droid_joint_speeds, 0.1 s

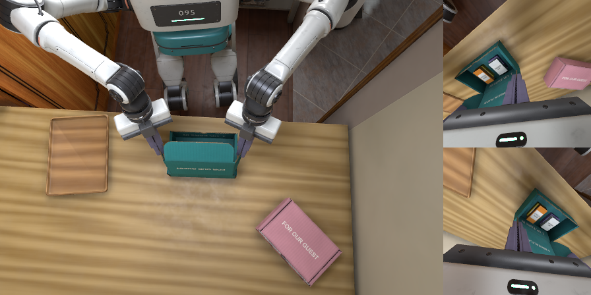R joints 137 25 -120 89 -62 70 35, 542 -112 162, 34 7 -94, -32 95 -5, 2. L joints 135 26 -123 82 -57 68 13, 570 125 162, 32 -15 -94, 53 85 5, 2. Torso joints 206. Base. Camera 736 45 983, -22 3 -98, 9 100 1

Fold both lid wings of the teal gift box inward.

[0.13, -0.25, -0.13, 0.08, -0.06, -0.08, 0.98, 0.99, 0.17, -0.12, -0.18, 0.27, -0.12, -0.23, 0.98, 1.00, 0.000, 0.000, 0.000, 0.00]
